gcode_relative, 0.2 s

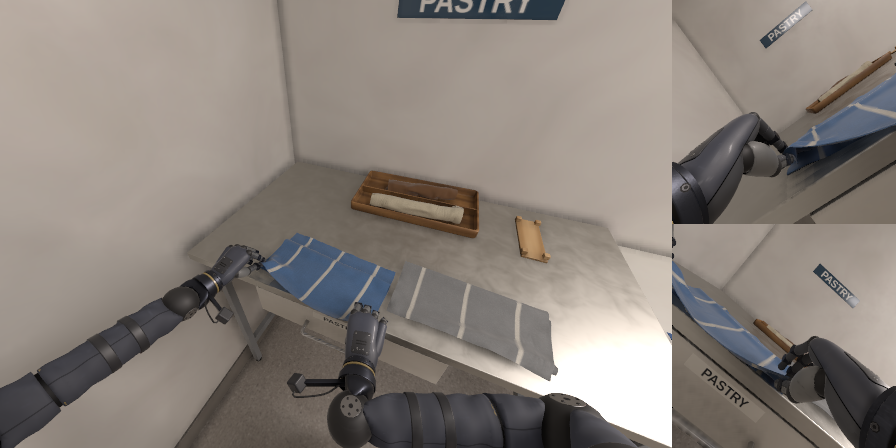R 457 22 886, 66 -6 -75, 75 2 66, 5, tips 15 40 124, 21 70 125, 4 52 126, -12 47 122, -28 49 109. L 573 321 897, 68 -25 -69, -65 24 -72, 0, tips 16 -42 124, 17 -51 125, 6 -45 63, -10 -43 56, -22 -42 51. Base. Head 11 40. Camera 133 17 1449, 75 15 -64, 20 -98 0

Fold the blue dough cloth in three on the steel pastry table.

T1 G91 G1 X2.1 Y0.3 Z4.3 A0.2 B-0.5 C0.4 S3.3
T1 M100 (thumb) 0.4 1.6 -0.4
T1 M100 (index) 0.0 1.1 0.0
T1 M100 (middle) 0.0 -1.5 0.2
T1 M100 (ring) 0.0 4.0 0.0
T1 M100 (little) 0.0 2.0 0.5
T2 G91 G1 X0.0 Y0.0 Z0.0 A0.0 B0.0 C0.0 S0.1
